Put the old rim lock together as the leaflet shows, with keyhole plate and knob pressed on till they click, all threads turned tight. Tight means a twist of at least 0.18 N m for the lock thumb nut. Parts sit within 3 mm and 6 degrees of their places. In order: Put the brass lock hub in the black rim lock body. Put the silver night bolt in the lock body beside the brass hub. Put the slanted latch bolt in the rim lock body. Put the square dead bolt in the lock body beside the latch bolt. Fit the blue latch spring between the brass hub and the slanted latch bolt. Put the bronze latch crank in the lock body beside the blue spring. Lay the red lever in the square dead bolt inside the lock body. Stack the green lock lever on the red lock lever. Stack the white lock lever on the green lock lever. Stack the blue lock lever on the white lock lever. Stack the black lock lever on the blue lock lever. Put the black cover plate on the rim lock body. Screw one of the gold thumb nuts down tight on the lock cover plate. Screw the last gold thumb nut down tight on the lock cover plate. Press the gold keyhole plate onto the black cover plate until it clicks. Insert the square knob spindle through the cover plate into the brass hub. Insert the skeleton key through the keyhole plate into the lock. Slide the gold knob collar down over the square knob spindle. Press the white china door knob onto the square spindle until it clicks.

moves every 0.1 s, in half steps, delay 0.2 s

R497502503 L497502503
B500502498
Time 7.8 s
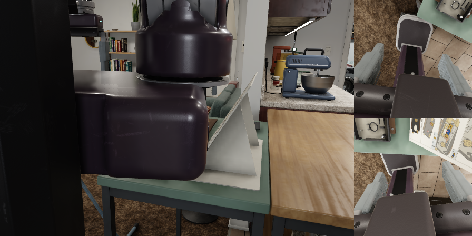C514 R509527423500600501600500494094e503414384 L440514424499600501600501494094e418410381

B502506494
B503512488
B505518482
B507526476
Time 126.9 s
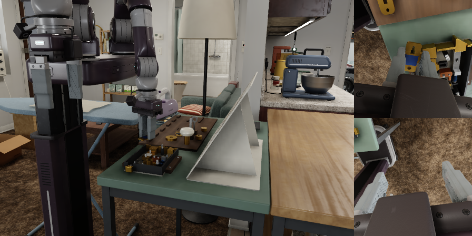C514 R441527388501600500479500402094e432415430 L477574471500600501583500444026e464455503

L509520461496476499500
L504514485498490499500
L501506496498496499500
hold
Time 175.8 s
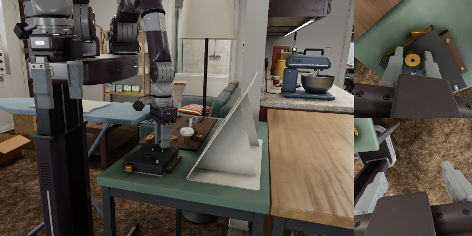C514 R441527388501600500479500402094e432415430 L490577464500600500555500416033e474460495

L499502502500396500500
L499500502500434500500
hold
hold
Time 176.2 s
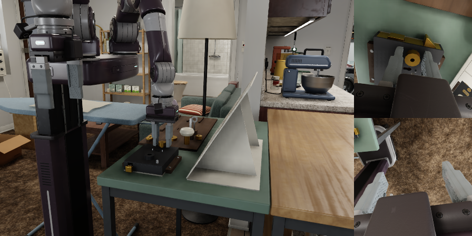C514 R441527388501600500479500402094e432415430 L490577464500600500598500482033e474460495

hold
hold
L499502502498544499467
L499502502498588499500
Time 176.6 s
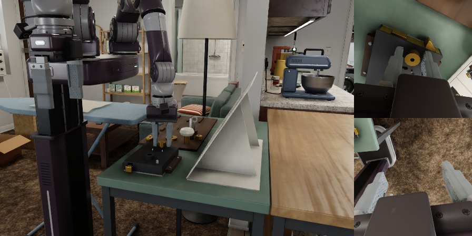C514 R441527388501600500479500402094e432415430 L490577464500600500600500492033e474460495

L499502502500606500500
L499502502500606500500
L499502502498608499500
L499502502498608499500
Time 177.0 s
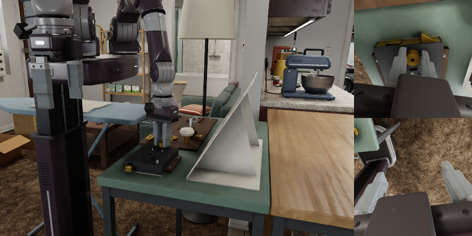C514 R441527388501600500479500402094e432415430 L490577464500600500577500437023e474460495

L499502502500608500500
L499502502500606500500
L499502502498606499500
L499502502498608499500
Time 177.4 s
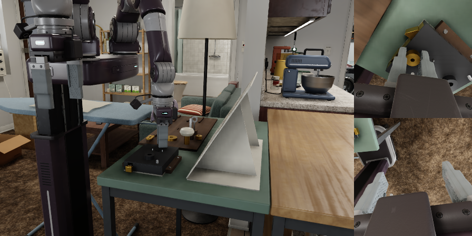C514 R441527388501600500479500402094e432415430 L490577464500600500509500400023e474460495

L499500502498608499500
L499500502498606499500
L499500502500606500500
L499500502500606500500
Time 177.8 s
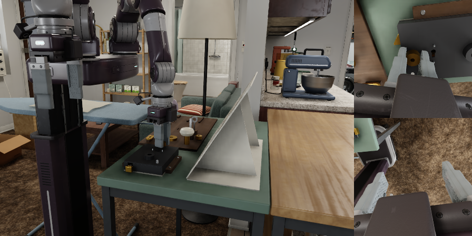C514 R441527388501600500479500402094e432415430 L490577464500600500436500423023e474460495

L499500502498608499500
L499500502498608499500
L499500502500606500500
L499500502501606498500
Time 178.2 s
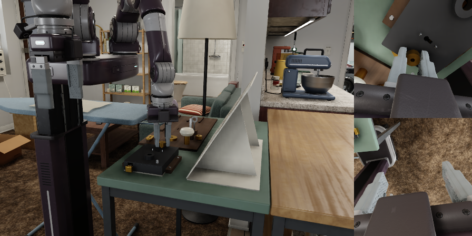C514 R441527388501600500479500402094e432415430 L490577464500600499400500491023e474460495

L499500502501608498500
L499500502500608500500
L499500502498608499500
L499500502498608499500
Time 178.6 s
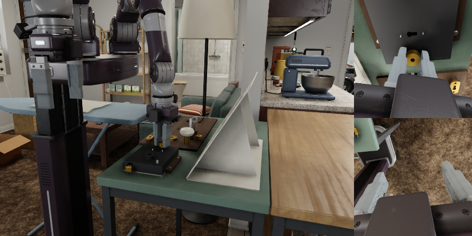C514 R441527388501600500479500402094e432415430 L490577464500600500424500565023e474460495

L499500502498606499500
L499500502498606499500
L499500502498608499500
L499500502498608499500
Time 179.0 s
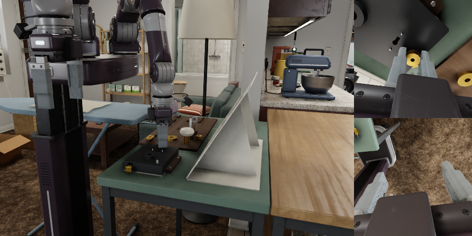C514 R441527388501600500479500402094e432415430 L490577464500600500492500600023e474460495

Re499498504 L499500502498606499500e502492494
L499500502498600499500
L499500502498564499500
hold
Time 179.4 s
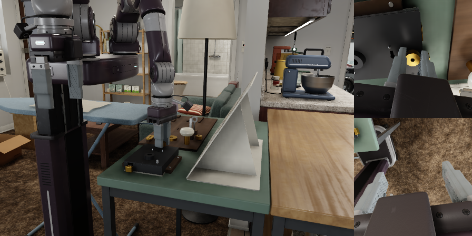C514 R441527388501600500479500402094e432415430 L490577464500600500565500576023e474460495

hold
L499500502500500500500
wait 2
L499500502500484500510
L499502502500464500500
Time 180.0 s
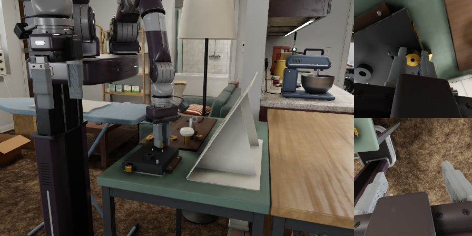C514 R441527388501600500479500402094e431415430 L490577464501600500578500563023e474460494

L499502502500432500500
L499502504500404500500
L499502504500392500500
L499502502500388500500
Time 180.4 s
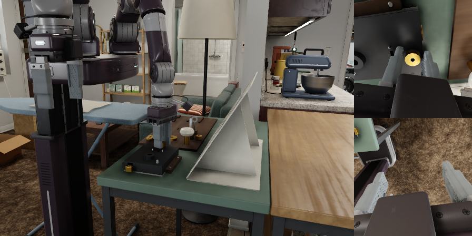C514 R441527388501600500479500402094e432415430 L490577464501600500551500586033e474460494

L499502502500388500500
L499500502500388500500
L499500502499388502500
L499502502499388502500
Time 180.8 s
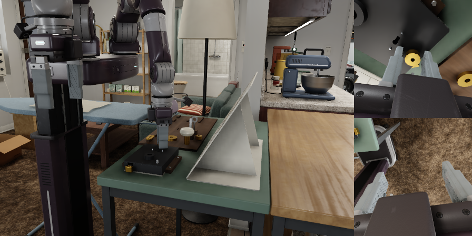C514 R441527388501600500479500402094e432415430 L490577464501600500471501596033e474460494

L499502502500390500500
L497502503502390501500
L497502503500388500500
L499502502500388500500
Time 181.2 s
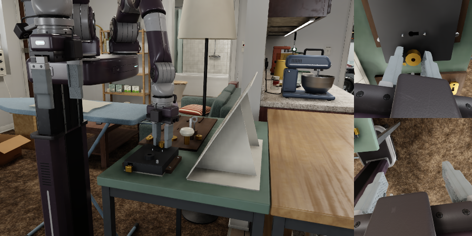C514 R441527388501600500479500402094e432415430 L490577464500600499410501544033e474460495

L499500502500388500500
L499500502500388500500
L499502502500388500500
L499502502499388502500
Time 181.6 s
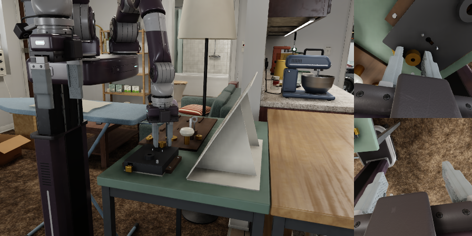C514 R441527388501600500479500402094e432415430 L490577464501600500407501464033e474460495

L499502502499388502500
L499500502500388500500
L499502502500390500500
L498502501500388500500
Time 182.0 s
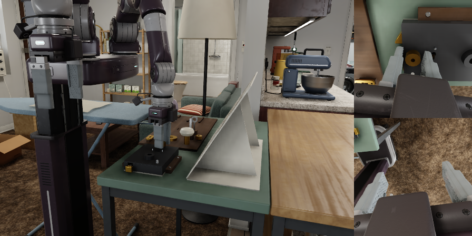C514 R441527388501600500479500402094e432415430 L490577464500600500463500407033e474460495

L499502502500388500500
L499500502500388500500
L499500502500388500500
L499500502500390500500
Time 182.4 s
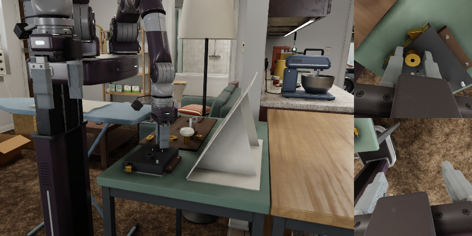C514 R441527388501600500479500402094e432415430 L490577464500600500543500410033e474460494

L499502502500390500500
L499502502500396500500
L499502502500434500500
hold
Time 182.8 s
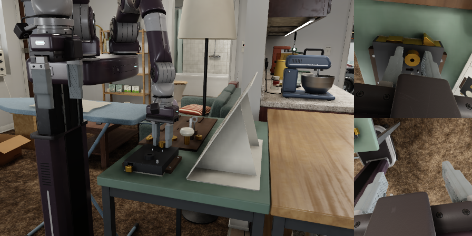C514 R441527388501600500479500402094e432415430 L490577464500600500595500470033e474460495

L498502501501496498500
hold
hold
L499500502498542499467
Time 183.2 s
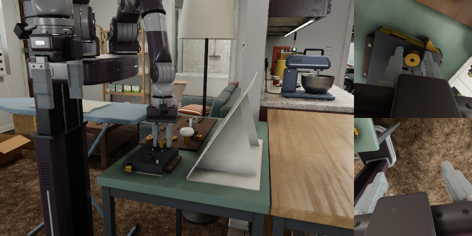C514 R441527388501600500479500402094e432415430 L490577464500600500599500489033e474460494

L499500502498584499500
L499502504500602500500
L499500504500604500500
L499500502500604500500
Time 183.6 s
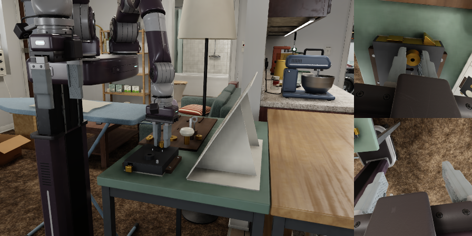C514 R441527388501600500479500402094e432415430 L490577464501600500588499452024e474460494

L499500502500604500500
L499500502500602500500
L499500502500602500500
L499500502500602500500
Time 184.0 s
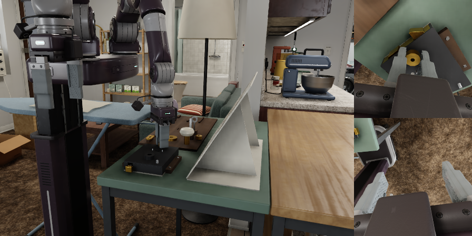C514 R441527388501600500479500402094e431415430 L490577464500600500530500405023e474460495

L499500502500604500500
L499500502500604500500
L499500502500604500500
L499500502498602499500
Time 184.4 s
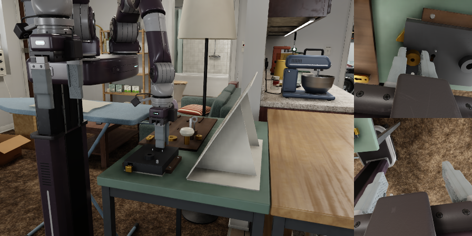C514 R441527388501600500479500402094e432415430 L490577464500600500457500410023e474460495

L499500502498602499500
L499500502500602500500
L499500502500602500500
L499500502500604500500
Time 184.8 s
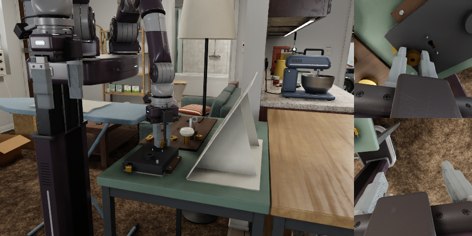C514 R441527388501600500479500402094e432415430 L490577464500600500407500464023e474460495

L499500502500604500500
L499500502500604500500
L499500502500602500500
L499500502498602499500
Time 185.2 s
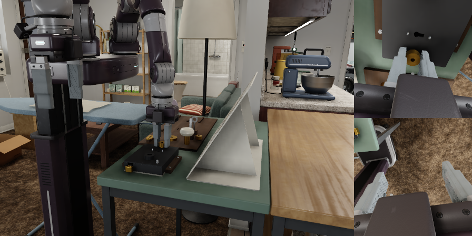C514 R441527388501600500479500402094e432415430 L490577464500600500408500539023e474460495

L499500502498600499500
L499500502500586500500
L499500502500568500500
L499500502498560499500
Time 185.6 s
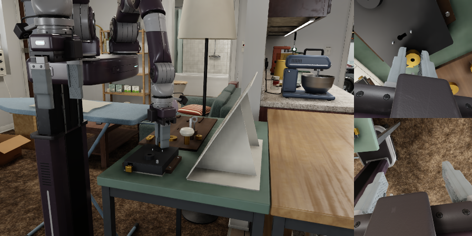C514 R441527388501600500479500402094e432415430 L490577464500600500458500591023e474460495

L499500502498558499500
L499500502500558500500
L499500502500554500500
L499500502498536499500
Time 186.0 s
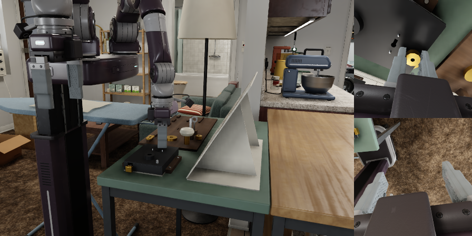C514 R441527388501600500479500402094e432415430 L490577464500600500501500600023e474460495

hold
hold
hold
L499500502500522500500
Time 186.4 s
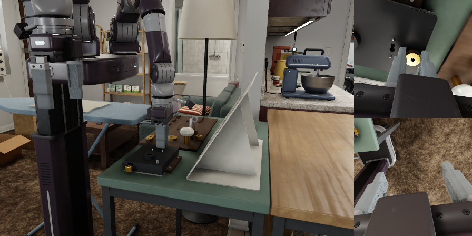C514 R441527388501600500479500402094e431415430 L490577464500600500522500598023e474460495

L499500502500542500500
L499500502500534500500
hold
hold
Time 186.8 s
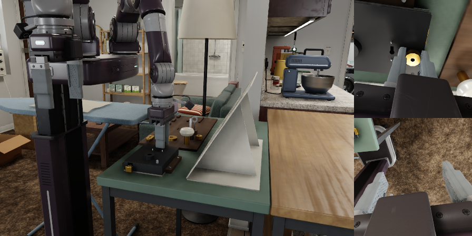C514 R441527388501600500479500402094e432415430 L490577464500600500538500592024e474460495

L499500504500502500514
hold
hold
hold
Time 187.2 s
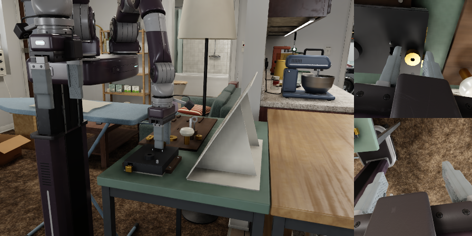C514 R441527388501600500479500402094e432415430 L490577464500600500541500591038e474460495

L498500501
L498492501
L499480502498498499500
L503458505498492499500
L505442510500484500500
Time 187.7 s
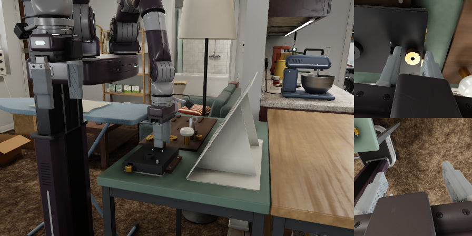C514 R441527388501600500479500402094e432415430 L490576464500600500541500591038e474459495

L512448518502464501500
L519464526502444501500
L530482534500424500500
L535496539499410502500
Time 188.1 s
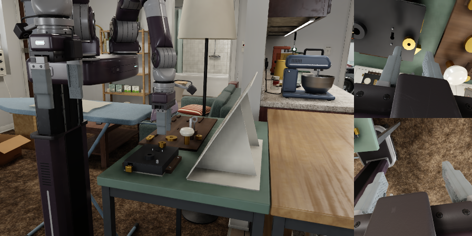C514 R441527388501600500479500402094e432415430 L492565466501600500523500597038e473451499

L536502542499404502500
L537502544502402501500
L537500546502402501500
L535500543502402501500
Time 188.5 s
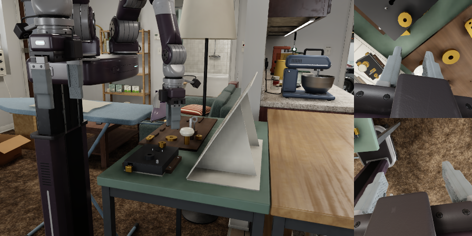C514 R441527388501600500479500402094e431415430 L499564474500600499458501591038e478447504

L535502543502402501500
L537502544502402499500
L537502544501402498500
L535502543500400500500
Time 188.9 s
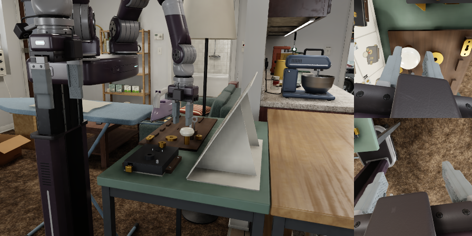C514 R441527388501600500479500402094e431415430 L507564484500600500408500540038e484447509

L535502543502400501500
L536502542502402501500
L534506541500408500500
L531512538500416500500
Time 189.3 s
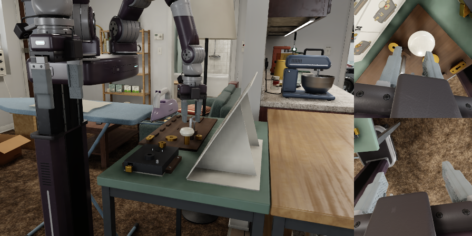C514 R441527388501600500479500402094e431415430 L515564493500600500405500468038e489446514

L525526530502434499500
L517540521502454499500
L507538512500476500500
L502526507498490499500
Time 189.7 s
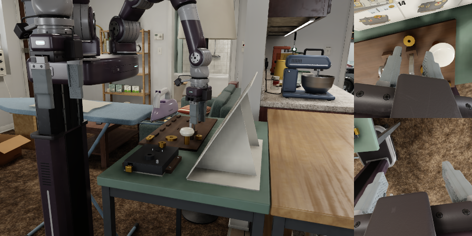C514 R441527388501600500479500402094e431415430 L521568499500600500437500423038e495448518

L499514504
hold
hold
hold
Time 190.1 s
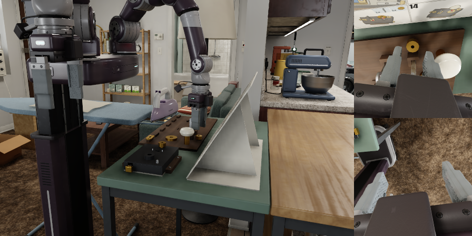C514 R441527388501600500479500402094e431415430 L522572500500600500443500418038e497453518

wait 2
L501506502500506500500
L503512503500512500500
L501522502
L499532502500504500500
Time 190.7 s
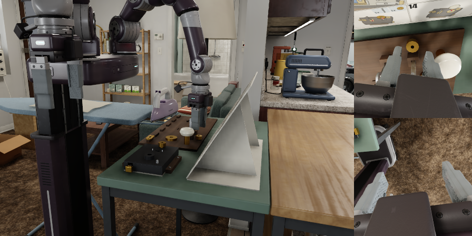C514 R441527388501600500479500402094e431415430 L522573500500600500441500419038e497453518

L499538502
L499536502
L497526503
L497516503
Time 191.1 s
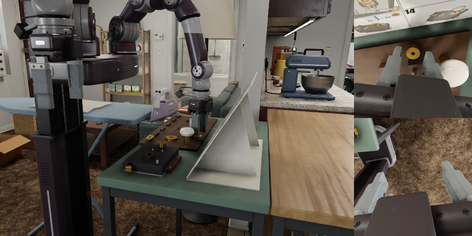C514 R441527388501600500479500402094e431415430 L523579500499600500438500422038e499459517

L499508502
hold
hold
L499500502501500498462
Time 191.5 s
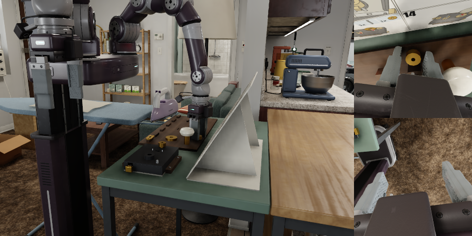C514 R441527388501600500479500402094e431415430 L523582501500600500438500422038e500462516

hold
L498502501
hold
hold
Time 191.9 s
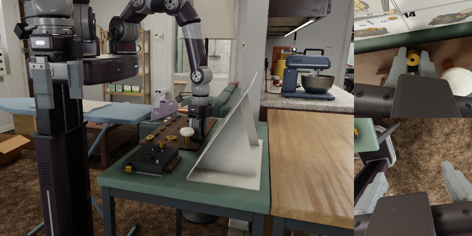C514 R441527388501600500479500402094e431415430 L523582501500600500438500422023e500462516

L499494502
L499482502
L499458502
L498438501
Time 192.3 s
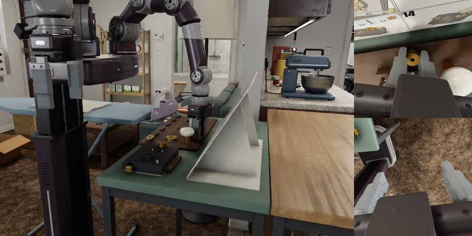C514 R441527388501600500479500402094e431415430 L523582500500600500438500422022e499462516

L495428496499494502500
L487430486499486502500
L478448462500468500500
L467470441500450500500
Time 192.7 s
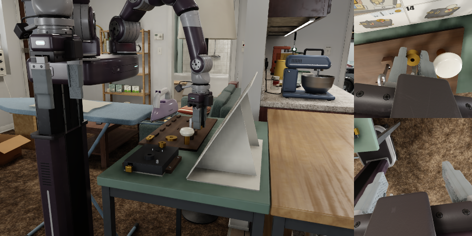C514 R441527388501600500479500402094e431415430 L522570500500600500439500421022e496451518

L455488416499430502500
L446498397499416502500
L439502387499408502500
L436502384498404499500
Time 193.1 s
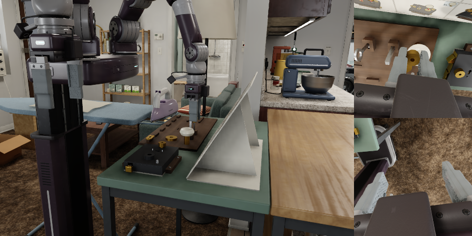C514 R441527388501600500479500402094e432415430 L516562488501600500470500405022e489446513

L436502384498402499500
L436502384498404501500
L438512384496404501500
L440524389496408499500
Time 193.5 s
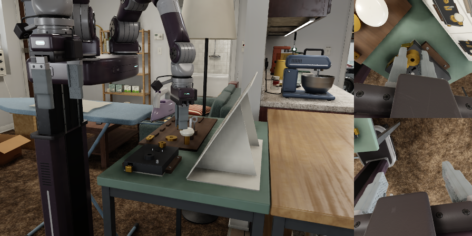C514 R441527388501600500479500402094e432415430 L504562463501600501538501408022e479452500

L448540404498420499500
L458548423498436499500
L473542451496458499500
L485528473496476499500
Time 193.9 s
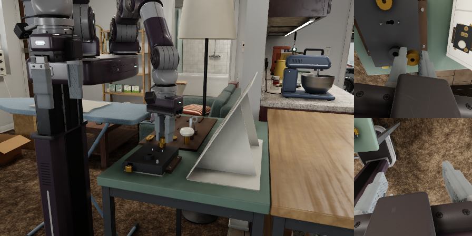C514 R441527388501600500479500402094e432415430 L492566440501600501587500450022e471465488

L493514490
L496506499
hold
hold
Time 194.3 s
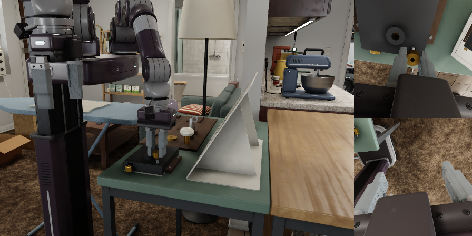C514 R441527388501600500479500402094e432415430 L488573432501600500595499470022e468475485

hold
L501504502
L503508503498500501500
L501510502
L499510502
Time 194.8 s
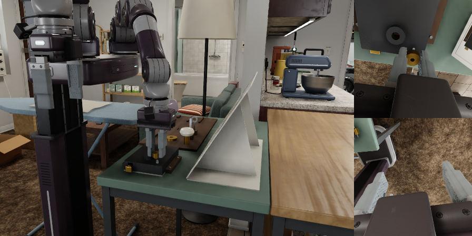C514 R441527388501600500479500402094e432415430 L488573432501600500595499469022e468475485

L499510502
L499510502
L499508502
hold
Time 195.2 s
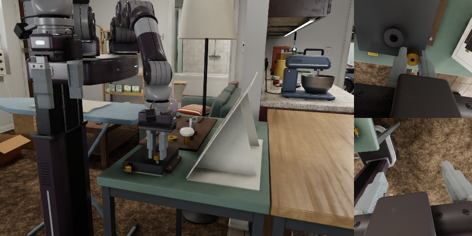C514 R441527388501600500479500402094e432415430 L489575432500600499595499470022e469476485

hold
L499502502498524499500
L499504502499568498500
L499504502499600498500
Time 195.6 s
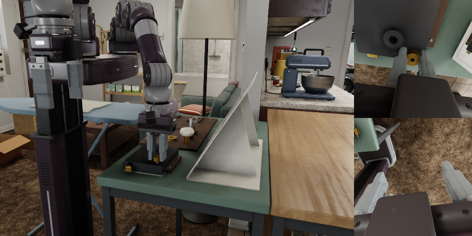C514 R441527388501600500479500402094e432415430 L489576432500600499595499470022e469477485

L499506502499612498500
L499506502499612498500
L498504501499612498500
L498504501499612498500
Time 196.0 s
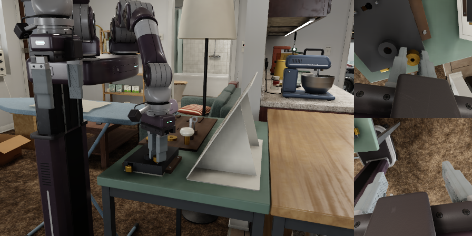C514 R441527388501600500479500402094e432415430 L489576432500600499559499419022e469477485

L497504503499612498500
L497504503499612498500
L499504504499612498500
L499504504501612498500
